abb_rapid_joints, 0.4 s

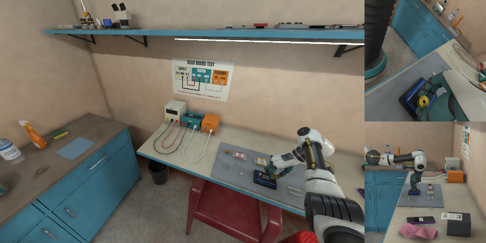R joints 51 32 46 57 -109 -99, 504 -431 59, 0 0 -100, 7 100 0, 19, tips 15 30 124, 24 63 125, 6 64 125, -10 43 56, -22 42 51. Torso joints 412. Base. Camera 85 -2 653, 82 4 -57, 4 -100 0
MoveAbsJ [50.6,32.5,45.7,57.5,-108.8,-99.0], vmax, fine, tool0;
g_MoveTo 18.5;
Set_thumb [15.3,30.2,123.7];
Set_index [24.0,63.3,125.3];
Set_middle [6.4,64.2,125.1];
Set_ring [-10.4,42.7,55.9];
Set_little [-21.9,41.8,50.9];
Set_torso [412.1];
Set_base [0.0,0.0,0.0];

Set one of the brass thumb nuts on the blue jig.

MoveAbsJ [51.1,32.3,44.6,56.9,-108.5,-99.7], vmax, fine, tool0;
g_MoveTo 3.5;
Set_thumb [16.2,42.5,119.9];
Set_index [22.7,56.1,123.3];
Set_middle [6.2,58.0,123.0];
Set_ring [-10.6,43.0,55.7];
Set_little [-21.3,41.0,51.2];
Set_base [0.1,0.0,0.0];
